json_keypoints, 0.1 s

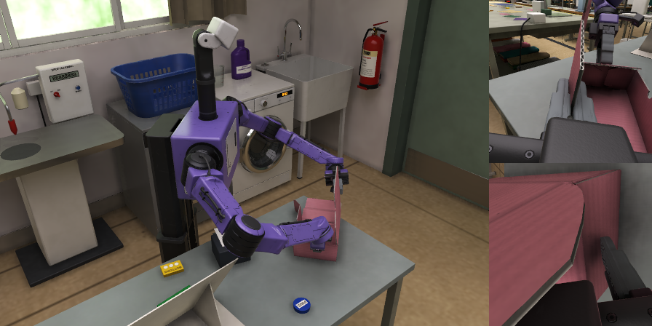R 451 -103 882, 2 68 -73, -2 -73 -68, 65. L 530 138 946, 5 -100 -2, -99 -5 -13, 7. Base. Camera 400 -1347 1889, -15 86 -49, 99 15 -3
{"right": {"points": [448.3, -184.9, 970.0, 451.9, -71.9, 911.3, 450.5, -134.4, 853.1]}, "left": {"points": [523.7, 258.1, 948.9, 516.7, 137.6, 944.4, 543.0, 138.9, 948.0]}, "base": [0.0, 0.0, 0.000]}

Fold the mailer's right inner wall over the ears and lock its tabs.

{"right": {"points": [443.0, -161.1, 966.7, 458.1, -64.6, 885.0, 456.2, -138.2, 842.2]}, "left": {"points": [523.1, 256.2, 944.0, 516.5, 135.8, 938.8, 540.6, 136.8, 942.2]}}
